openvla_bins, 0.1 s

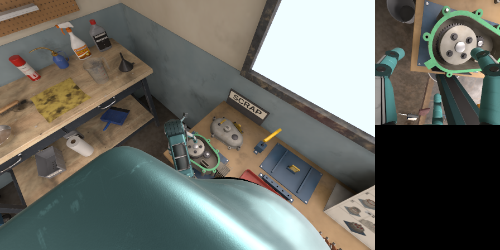R -36 84 785, 19 51 84, 45 72 -54, 136, tips 0 -76 154, 66 38 154, -66 38 154. Base. Camera 864, 0 -52 -86

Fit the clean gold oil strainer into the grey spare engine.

128 128 128 128 128 128 255 128 128 128 128 128 128 128 128 128 128 128 128
